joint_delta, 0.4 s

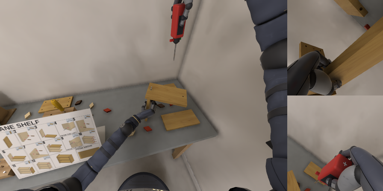R joints 106 24 -55 69 72 -100 23, 618 -141 578, 0 0 -100, 95 30 0, 35, tips 17 25 124, 22 75 126, 6 75 125, -12 67 122, -28 71 109. L joints 7 12 -37 96 -43 10 -39, 548 -38 172, 97 -15 21, 15 99 0, 10, tips 14 -34 124, 18 -58 126, 4 -60 125, -12 -60 121, -28 -58 109. Torso joints 782. Base. Head 0 47. Camera 131 -1 673, 68 0 -73, 0 -100 0

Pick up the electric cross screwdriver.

R501500500500500499500485t506552470i497463486m499480492r500500500l500500500 L486493528494518537503490t504464483i501518492m501506498r500502499l501503499
